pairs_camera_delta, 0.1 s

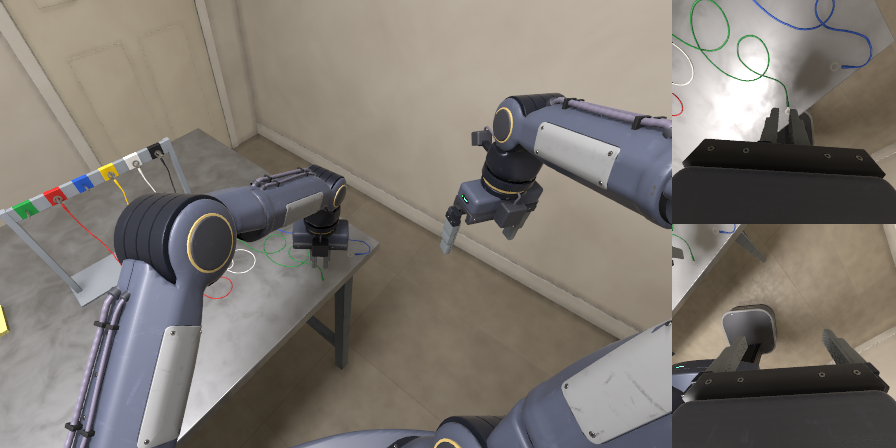R 242 24 614, 0 67 74, 97 -19 17, 110. L -36 85 808, -5 67 74, 100 4 4, 14. Camera 1541, 0 -67 -74

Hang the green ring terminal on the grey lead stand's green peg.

R: position x=+0 y=+0 z=+0 rotation rx=+0.1 ry=+0.0 rz=+0.0 | L: position x=+5 y=+9 z=+13 rotation rx=-0.1 ry=-1.5 rz=-6.1
